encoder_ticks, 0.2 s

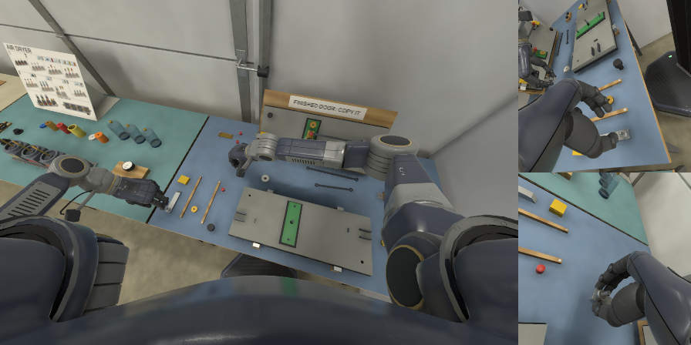R joints 17 65 -102 81 50 -38 25, 482 82 76, 3 4 -100, 58 81 4, 15, tips 15 29 125, 24 59 125, 6 59 126, -10 42 56, -22 42 51. L joints 97 73 -107 93 110 -78 -99, 302 360 108, 0 0 -100, 0 100 0, 32, tips 15 -24 124, 24 -70 125, 6 -70 125, -10 -40 66, -22 -39 60. Torso joints 698. Base. Head 0 60. Camera 100 2 692, 50 0 -87, 0 -100 0
2239,2791,886,2971,2617,1617,2337,15,15,29,125,24,59,125,6,59,126,-10,42,56,-22,42,51,3155,2883,835,3105,3299,1163,924,32,15,-24,124,24,-70,125,6,-70,125,-10,-40,66,-22,-39,60,698,0,0,2048,2049,2732

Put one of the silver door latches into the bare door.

2243,2816,901,2995,2640,1591,2337,0,17,49,119,23,51,122,6,49,122,-10,42,56,-22,42,51,3155,2883,835,3105,3299,1163,924,32,15,-23,124,24,-70,125,6,-70,125,-10,-40,66,-22,-39,60,698,0,0,2048,2049,2730
